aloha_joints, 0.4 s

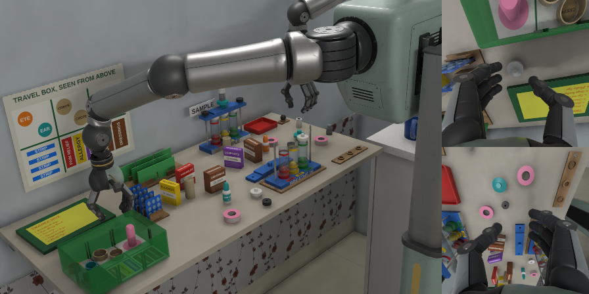R joints 107 32 -120 106 -67 10 -26, 506 -173 1071, -3 0 -100, -99 -12 3, 47, tips 0 -33 145, 23 31 146, 0 32 147, -23 31 147. L joints 88 52 -121 53 -62 20 -10, 561 559 963, -1 -3 -100, 26 97 -3, 47, tips 0 33 145, 23 -31 146, 0 -32 147, -23 -31 147. Torso joints 900. Base. Camera -643 1193 1759, 68 -59 -42, -68 -73 -6
[1.529, 0.909, -2.114, 0.917, -1.083, 0.345, -0.169, 0.37, 0.000, 0.033, 0.145, 0.023, -0.031, 0.146, 0.000, -0.032, 0.147, -0.023, -0.031, 0.147, 1.864, 0.566, -2.089, 1.844, -1.167, 0.167, -0.454, 0.37, 0.000, -0.033, 0.145, 0.023, 0.031, 0.146, 0.000, 0.032, 0.147, -0.023, 0.031, 0.147, 0.900, 0.000, 0.000, 0.000]

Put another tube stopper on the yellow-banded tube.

[1.529, 0.909, -2.114, 0.917, -1.083, 0.345, -0.169, 0.37, 0.000, 0.033, 0.145, 0.023, -0.030, 0.146, 0.000, -0.032, 0.147, -0.023, -0.031, 0.147, 1.825, 0.604, -2.168, 1.651, -1.097, 0.169, -0.671, 0.37, 0.000, -0.033, 0.145, 0.023, 0.031, 0.147, 0.000, 0.032, 0.147, -0.023, 0.031, 0.147, 0.900, 0.000, 0.000, 0.000]
